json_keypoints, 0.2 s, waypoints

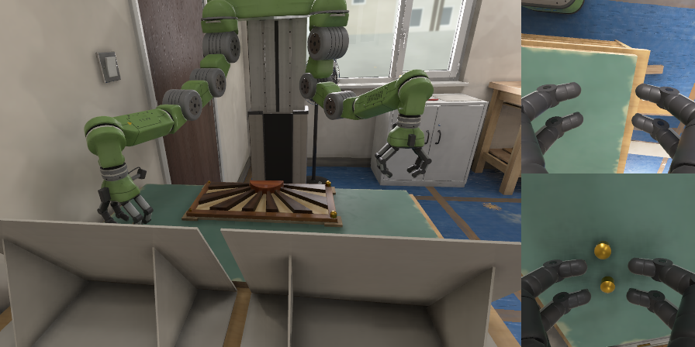R 661 -344 35, 0 0 -100, 26 97 0, 40, tips 18 -28 131, 18 28 131, -18 28 131, -18 -27 131. L 414 405 94, 1 0 -100, -5 100 0, 54, tips 18 35 136, 18 -35 135, -18 -35 135, -18 35 135. Base. Camera 1261 111 472, -90 -14 -41, -13 99 -4
{"right": {"points": [660.5, -344.5, 155.1, 652.9, -373.3, 35.1, 668.2, -315.7, 35.1], "thumb": [18.3, -27.6, 130.8], "index": [18.4, 28.0, 130.5], "middle": [-18.4, 28.0, 130.5], "ring": [-18.4, -27.5, 130.8]}, "left": {"points": [413.8, 405.2, 213.9, 412.5, 442.5, 94.0, 416.4, 368.4, 93.8], "thumb": [18.4, 35.0, 135.7], "index": [18.4, -35.2, 134.9], "middle": [-18.4, -35.3, 135.2], "ring": [-18.4, 34.9, 134.9]}, "base": [0.0, 0.0, 0.000]}

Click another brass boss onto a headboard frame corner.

{"right": {"points": [660.6, -345.2, 140.6, 654.7, -367.8, 20.6, 666.7, -322.5, 20.6], "thumb": [18.3, -19.1, 130.8], "index": [18.4, 19.4, 130.5], "middle": [-18.4, 19.5, 130.5], "ring": [-18.4, -18.4, 130.8]}, "left": {"points": [413.5, 405.4, 213.8, 412.3, 442.6, 93.9, 416.1, 368.5, 93.8], "thumb": [18.4, 34.4, 135.4], "index": [18.4, -35.5, 135.0], "middle": [-18.4, -35.5, 135.2], "ring": [-18.4, 34.4, 135.1]}, "base": [0.0, 0.1, 0.000]}
